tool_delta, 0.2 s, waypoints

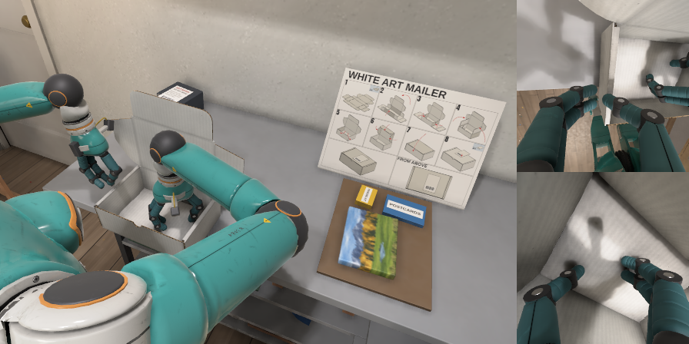R -167 683 575, -3 100 4, -96 -2 -28, 52, tips 0 -35 146, 12 34 146, -12 34 147. L -333 606 624, 18 98 -8, 90 -20 -39, 7, tips 0 8 140, 12 -16 146, -12 -16 146. Base. Camera 1503, 3 67 75, 100 -5 0

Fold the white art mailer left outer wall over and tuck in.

R503500508498501500502t500497501i500500500m500501500 L501497511500500500511t500510504i500498500m500498500 B500500500
